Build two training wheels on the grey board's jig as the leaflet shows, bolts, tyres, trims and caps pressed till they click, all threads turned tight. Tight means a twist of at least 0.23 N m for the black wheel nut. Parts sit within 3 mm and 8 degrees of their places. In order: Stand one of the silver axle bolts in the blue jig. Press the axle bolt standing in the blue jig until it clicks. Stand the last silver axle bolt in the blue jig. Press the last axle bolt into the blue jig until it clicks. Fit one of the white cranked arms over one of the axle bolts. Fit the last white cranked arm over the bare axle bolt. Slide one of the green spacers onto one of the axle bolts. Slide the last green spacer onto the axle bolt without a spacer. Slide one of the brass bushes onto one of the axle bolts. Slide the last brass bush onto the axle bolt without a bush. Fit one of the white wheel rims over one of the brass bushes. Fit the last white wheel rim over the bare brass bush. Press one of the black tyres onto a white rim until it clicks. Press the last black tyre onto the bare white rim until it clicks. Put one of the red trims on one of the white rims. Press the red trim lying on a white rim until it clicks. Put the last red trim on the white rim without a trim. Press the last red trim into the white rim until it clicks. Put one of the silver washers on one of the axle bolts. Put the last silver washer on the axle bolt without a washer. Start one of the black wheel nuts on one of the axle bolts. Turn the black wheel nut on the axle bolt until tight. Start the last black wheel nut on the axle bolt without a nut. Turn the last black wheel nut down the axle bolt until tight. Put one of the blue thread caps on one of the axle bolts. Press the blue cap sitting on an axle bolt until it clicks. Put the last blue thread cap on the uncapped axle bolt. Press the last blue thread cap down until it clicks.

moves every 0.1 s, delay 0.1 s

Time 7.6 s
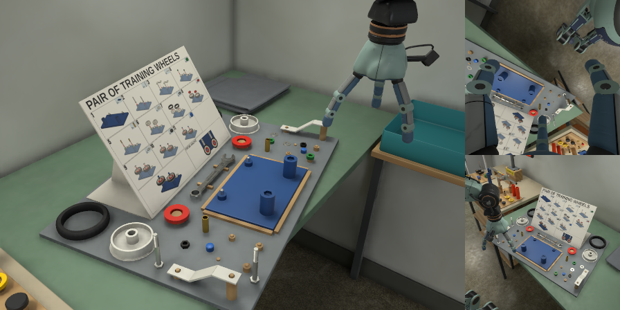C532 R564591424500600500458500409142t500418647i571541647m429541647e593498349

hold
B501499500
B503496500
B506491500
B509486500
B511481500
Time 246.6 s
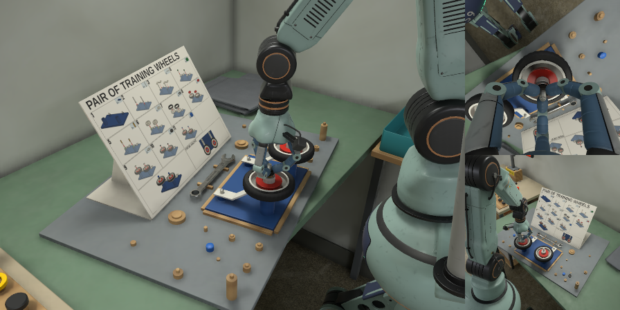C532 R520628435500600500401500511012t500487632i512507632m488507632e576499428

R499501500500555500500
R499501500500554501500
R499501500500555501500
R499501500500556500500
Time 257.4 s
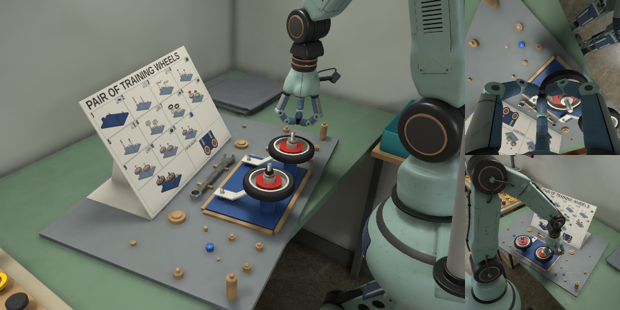C532 R541624484500600501486501401013t500485632i512507632m487506632e578500434

R491482476499463499500
R491484478499466500500
R494494485499476500500
R497504492500488500500
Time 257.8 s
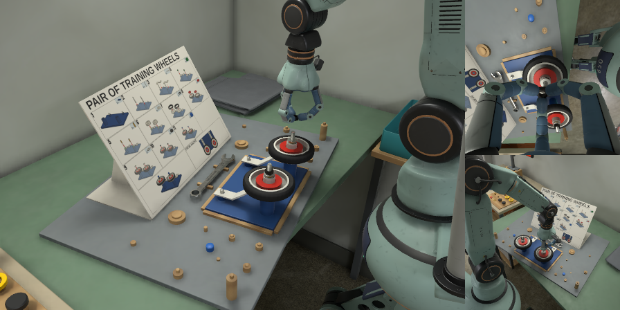C532 R537616473500600500541500409013t500485632i512507632m487506632e584498426

R498505497500495501500
hold
hold
hold
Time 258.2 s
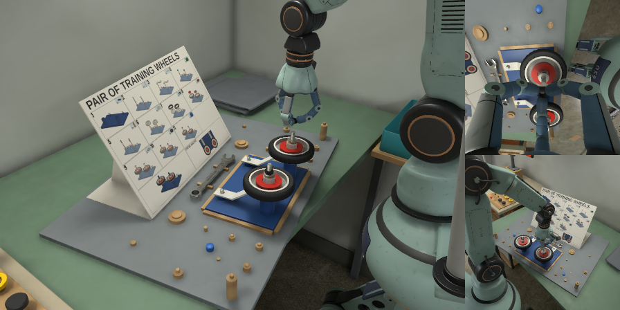C532 R536617471500600500552500414013t500485632i512507632m487506632e584498426

Ri495496497
hold
hold
R501507500
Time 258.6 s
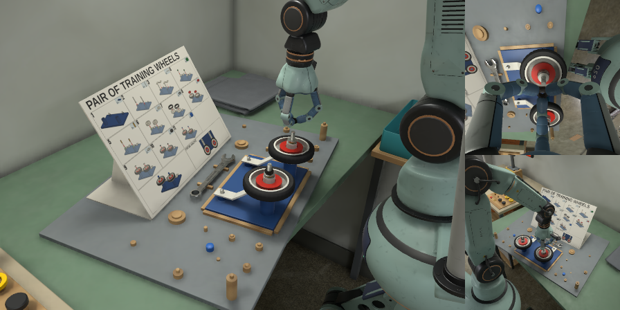C532 R536617471500600500551500414013t500485632i513507632m488507632e584498426

R501513499
R500514499
R500512500
R501512500
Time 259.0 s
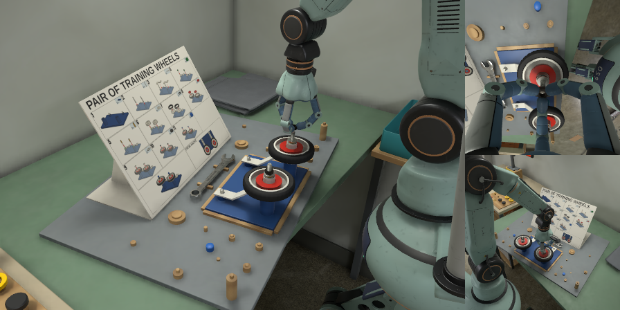C532 R537622471500600500551500414013t500485632i513507632m488507632e582498428

R501512500
R500511500
R500509500
R500505500
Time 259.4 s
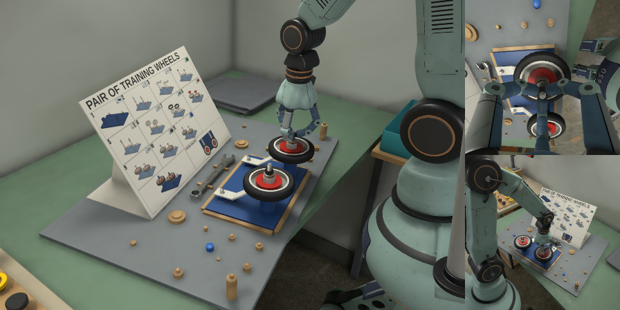C532 R537627471500600500551500414013t500485632i513507632m487507632e579499431

hold
hold
R500501501500522500500
R500501500500544500500
R500501500499552500500
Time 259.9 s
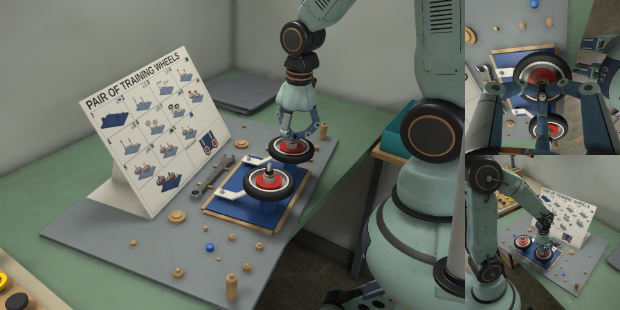C532 R537628471500600500541500409013t500486631i513507632m487507632e578499432

R500501501499552500500
R500501501500552500500
R500501500500553500500
R500501500500552500500
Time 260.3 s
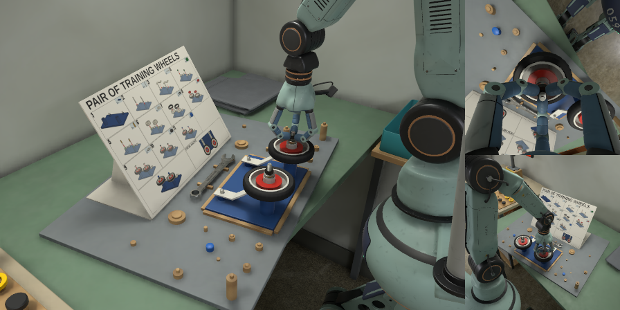C532 R537628471500600500465500406013t500486631i513507632m488507631e578499432

R500501500500553500500
R500500500500553500500i494496496m505496497
R500500500499552500500
R500501500499552501500
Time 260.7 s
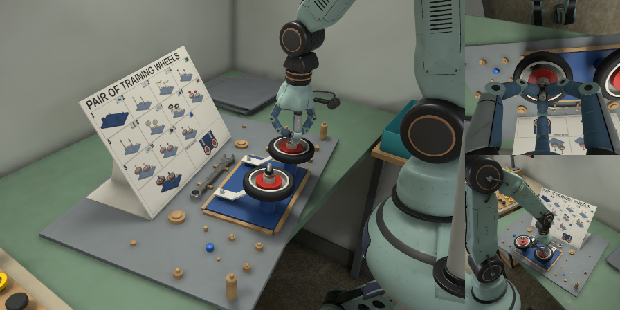C532 R537628471500600501409500458013t500486631i513507632m488507631e578499432

R500500501500552501500
R500500500500553500500
R500500500500552500500
R500500500500552500500
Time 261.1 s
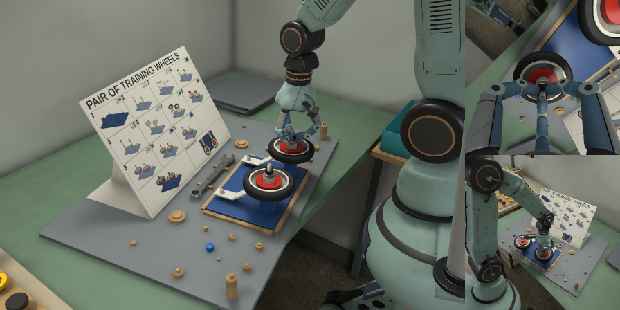C532 R537628471500600500406500535013t500486632i513506632m488507631e578499432

R500500500500552500500
R500500500500552501500
R500500500500552501500
R500500500500552500500
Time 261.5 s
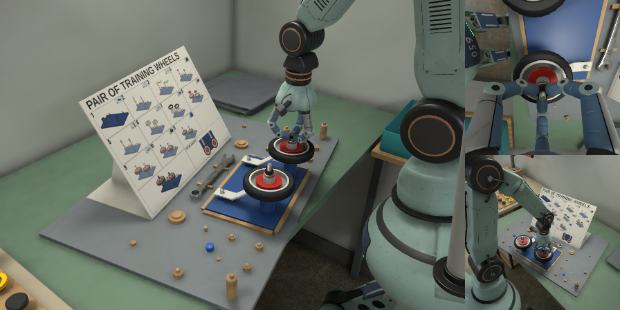C532 R537628471500600500458500591013t500485632i513506632m487507631e578499432

R500500501500552500500
R500500501500552500500
R500500500500552501500
R500500500500553501500
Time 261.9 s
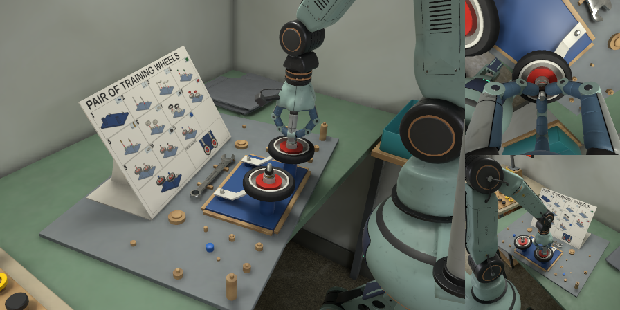C532 R537628471500600500533500595013t500485632i513506632m487506632e578499432

R500500500500553500500
R499500500500552500500
R499500501500552500500
R500500501500552500500
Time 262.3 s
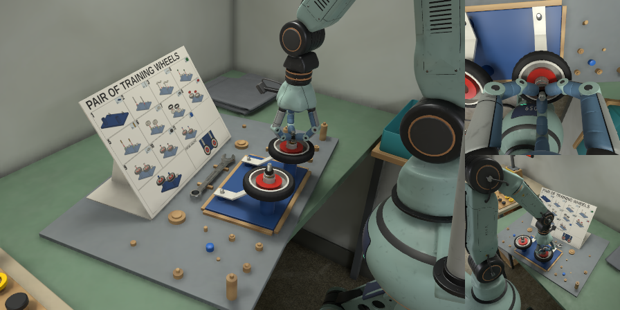C532 R537628471500600500590500543013t500485632i513506632m487506632e578499432

R500500501500552500500
R499500501500552500500
R499500501500549500500t500503498i496498497m504497498
R500500501500530500500t500501499i498499499m501499499
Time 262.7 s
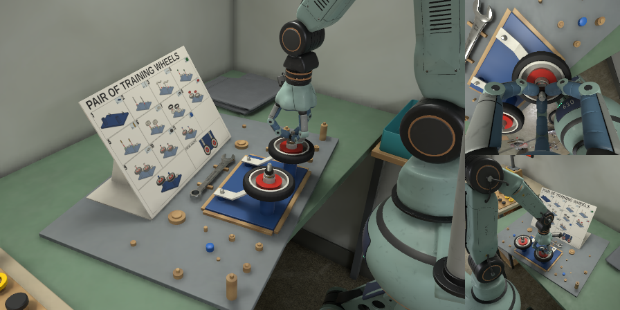C532 R537628471500600500595500467013t500485632i512506632m487507632e578499432

Rt500499500i501500500m499500500
Rt500496500i503501500m498501500
R500500500500500500500i503501500m498501500
hold
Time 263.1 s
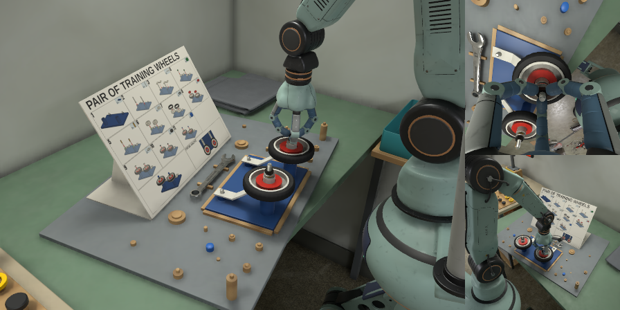C532 R537628471500600500583500444016t500484632i514507632m485507632e578499432

hold
R500500500500477500500i501501500m499501500
R500500500500454500500t500499501i501501500
R500500500500446500500m499501500
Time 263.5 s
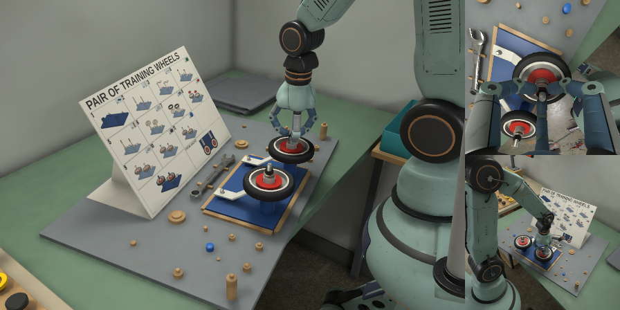C532 R537628471500600500589500455021t500481632i516508632m484508632e578499432

R500500500500446500500
R500500500500445500500m500501500
R500500500500445500500
R500500500500445500500
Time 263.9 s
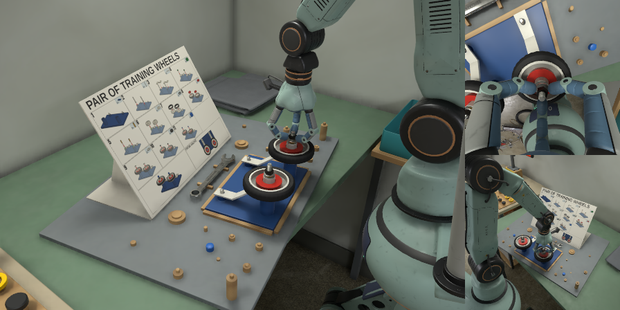C532 R537628471500600500594500533022t500481633i516509632m483509632e578499432

R500500500500445500500
R500500500500445500500
R500500500500445500500
R500500500500446500500
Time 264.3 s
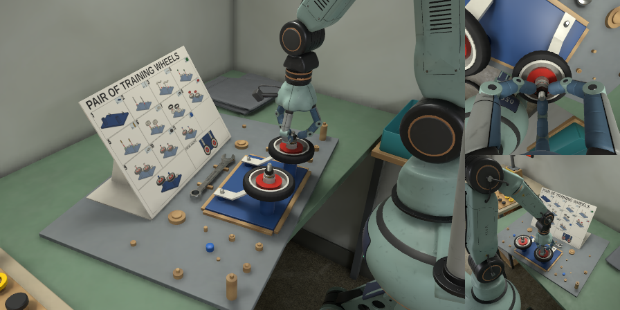C532 R537628471500600500539500592023t500480633i516509632m483510632e578499432

R499500500500446500500
R499500500500446500500
R500500500500446500500
R500500500500445499500
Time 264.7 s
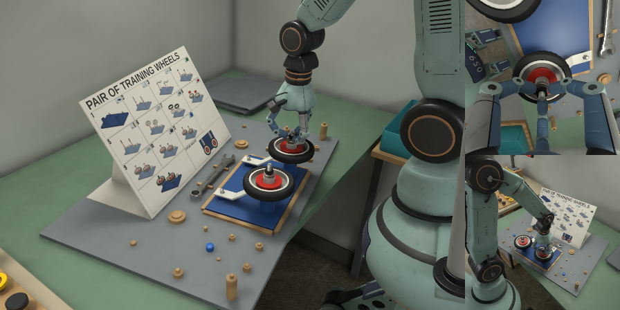C532 R537628471500600500460500592023t500480633i516509632m483510632e578499432

R500500500500445499500
R500500500500445500500
R500500500500446500500
R500500500500446500500
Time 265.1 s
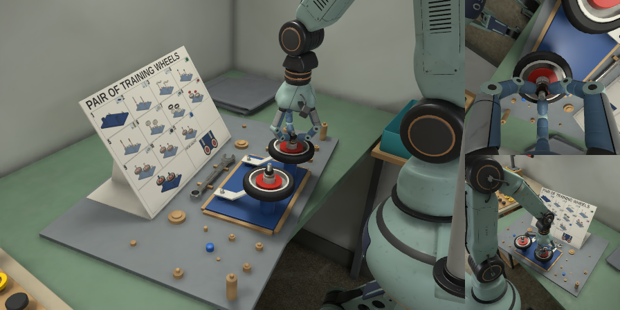C532 R537628471500600500406500533023t500480633i516509632m483510632e578499432

R500500500500445500500
R500500500500445500500
R500500500500445500500
R500500500500445500500
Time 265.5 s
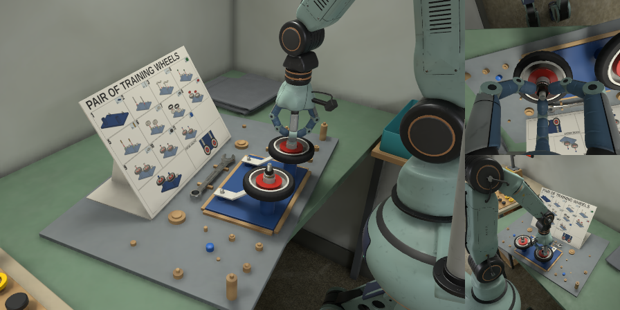C532 R537628471500600500411500455023t500480633i516509632m483510632e578499432

R500500500501445500500t500505500i496498500m504498500
R500500500501444500500
R500500500500448500500t500505500i498499500m504497500
R500500500500468500500t500499500i501501500m504497500
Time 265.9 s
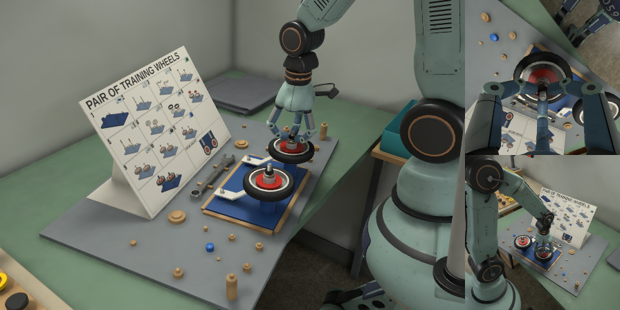C532 R537628471500600500473500404017t500484633i515508633m486508633e578499432

Rt500500499i498499499m502499499
Rt500503497i494496496m505498496
Ri493496496m505498496
R500500501500504500500
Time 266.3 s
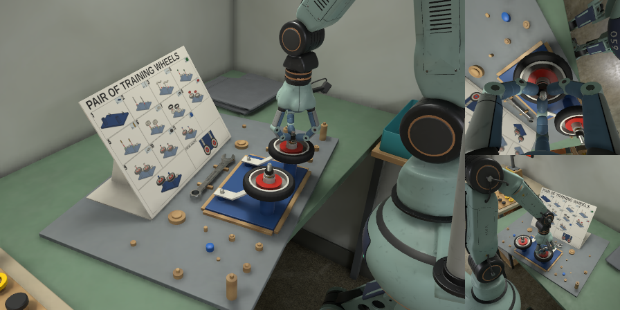C532 R537628471500600500501500400015t500485632i514508632m488507632e578499432

R500500501500523500500t500504498m506497496
R500500500500543500500i494496496
R500500500500553500500t500504498i492496495m507496495
R500500500500554500500t500505497i491496494
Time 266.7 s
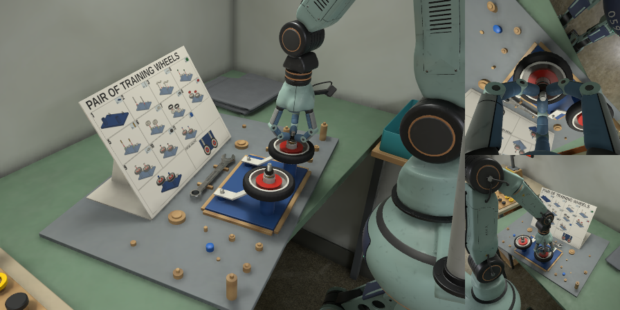C532 R537628471500600500468500405013t500486631i513507632m488507632e578499432

R500500500500555500500t500506497i490495494m508495494
R500500500500555500500
R500500500500555501500
R500500500500555501500
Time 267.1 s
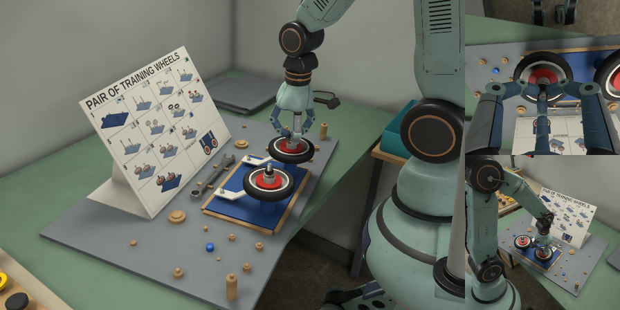C532 R537628471501600500409501458012t500486632i513507632m488506632e578499432

R500499500499555500500
R499500500499555500500
R499500500500554500500
R500500500500554500500
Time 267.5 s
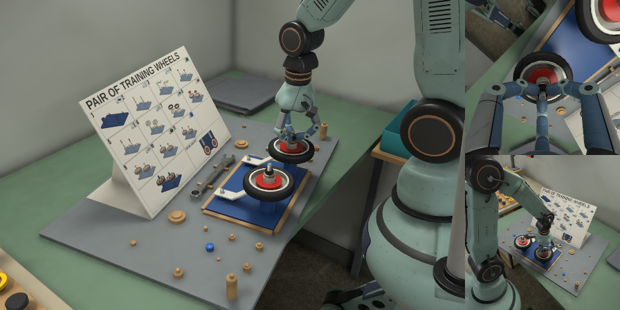C532 R537628471500600500407500538012t500486632i512507632m488506632e578499432

R500500500500555500500
R499500500500555500500
R499500500500554500500
R499500500500555500500
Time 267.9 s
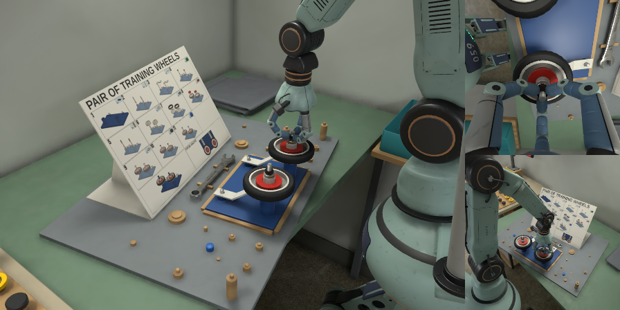C532 R537628471500600500464501593012t500486632i512507632m488506632e578499432

R499500500501555500500
R500500501501555500500
R500500501500554501500
R499500500500555501500
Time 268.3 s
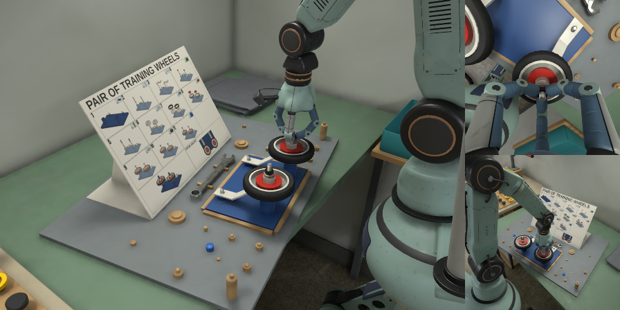C532 R537628471500600500543500590012t500486632i512507632m487506632e578499432

R499500500500554500500
R499500501500554500500
R500500501500555500500
R500500501500554500500
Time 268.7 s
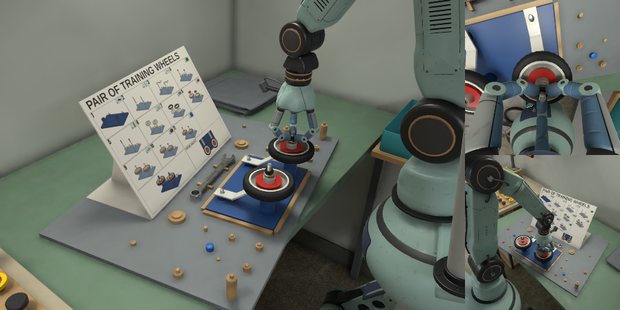C532 R537628471500600500596500529012t500486632i512507632m487506632e578499432

R500500501500554500500
R500500500500551500500t500504497i494497496m507497496
R500500500500532500500t500501499i498499499m503499499
R500500501500512500500t500499500i501500500m499500500
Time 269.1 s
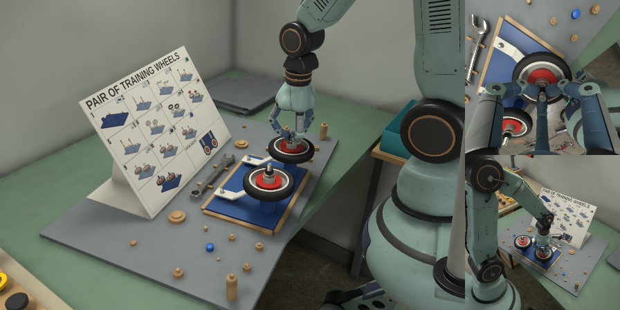C532 R537628471500600500588500453012t500486632i512508632m487506632e578499432

Rt500497500i502501500m497501500
R500500500t500496500i503502500m497502500
hold
hold
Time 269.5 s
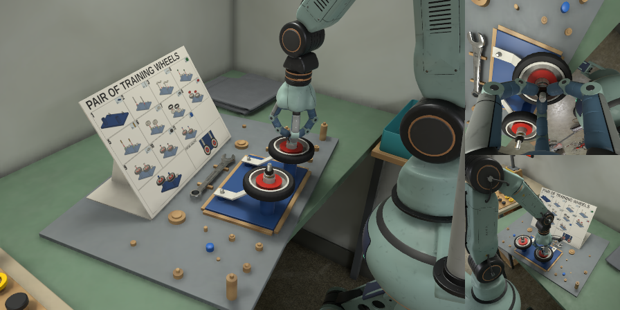C532 R537628471500600500583500444018t500483632i514509632m485508632e578499432

R500500500500477500500i501500500
R500500500500455500500t500499501i501500500
R500500500500447500500
R500500500500446500500m499501500
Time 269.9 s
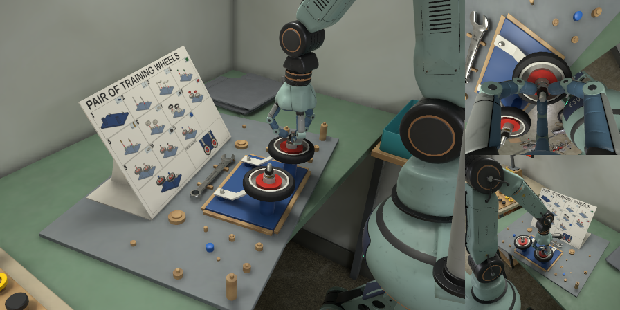C532 R537628471500600500596500474022t500481632i516510632m484509633e578499432

R500500500500446500500
R500500500500446500500
R500500500500446500500
R500500500500446500500
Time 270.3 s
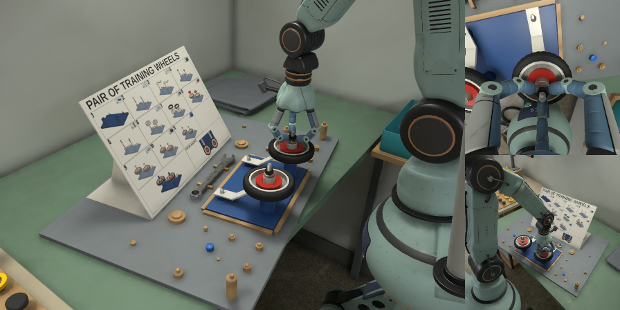C532 R537628471500600500586500551023t500481633i516510632m483510633e578499432

R500500500500446500500
R500500500500445500500
R500500500500446500500
R500500500500447500500
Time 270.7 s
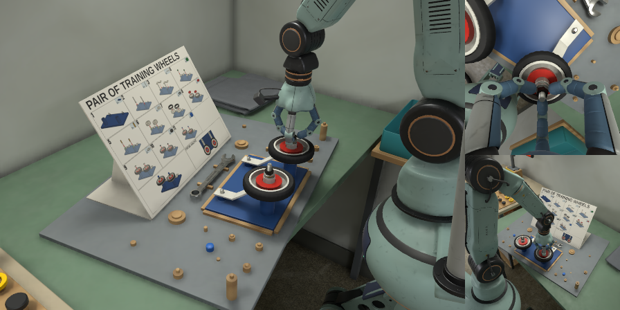C532 R537628471500600500521500598023t500481633i516510632m483510633e578499432

R500500500500447500500
R500500500501446500500
R500500500501446500500
R500500500500446499500
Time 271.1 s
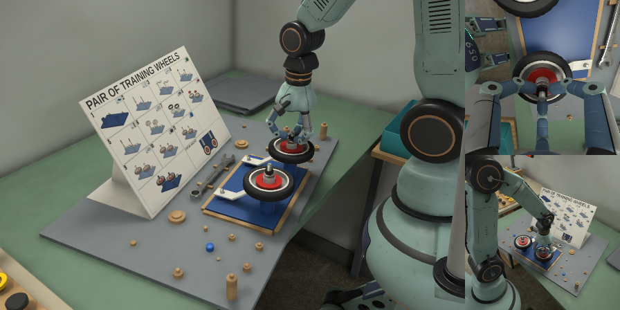C532 R537628471500600500445500583023t500481633i516510632m483510633e578499432

R500500500500445499500
R500500500500446500500
R500500500500446500500
R500500500500446500500
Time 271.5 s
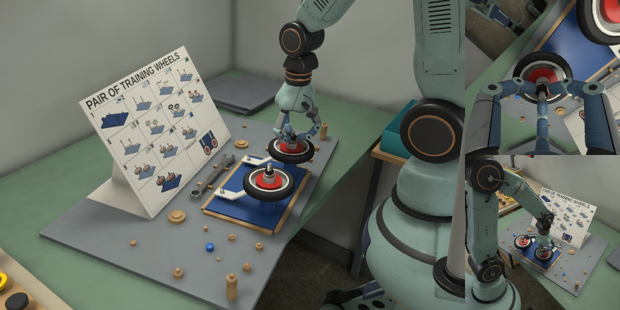C532 R537628471500600500401500517023t500481633i516510632m483510633e578499432

R500500500500446500500
R500500500500447500500
R500500500500446500500
R500500500501446500500t500505500i496497500m504498500
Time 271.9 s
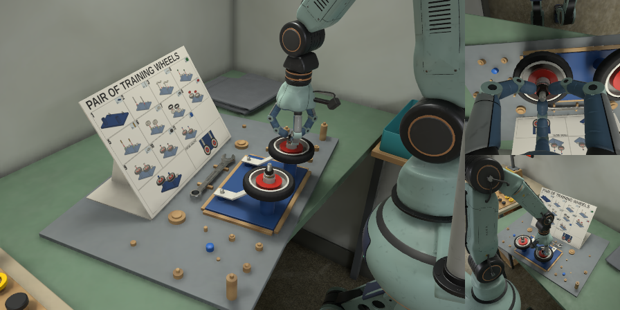C532 R537628471500600500420500441023t500481633i516510632m483510633e578499432

R500500500501446500500
R500500500500449500500t500505500i496497500m504498500
R500500500500468500500t500499500i501500500m504497500
Rm505497500
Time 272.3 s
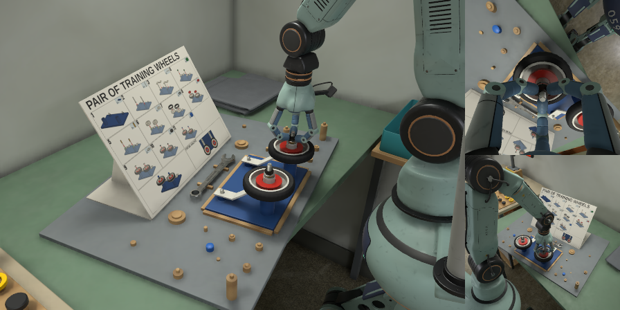C532 R537628471500600500486500401016t500485633i514508633m486508633e578499432

Rt500503498i496497497m503498498
R500500500t500506497i492495495m506497495
R500500500500503500500t500507496i490495494m508496493
R500500500500522500500t500505497i492496496m506497495
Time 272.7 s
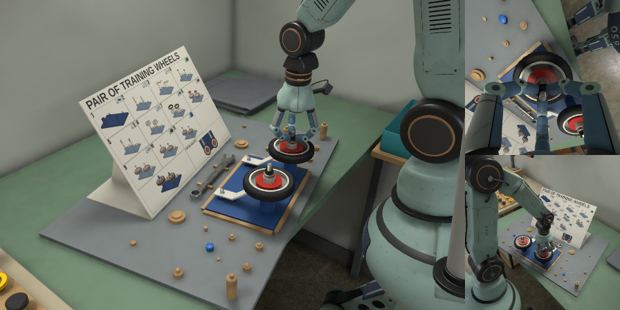C532 R537628471500600500495500400013t500485632i513507632m488507633e578499432

R500499500500543500500
R500499500500552500500i492496495
R500499500500554500500t500505497m507496495
R500499500500554500500t500506496i490495493m508495494
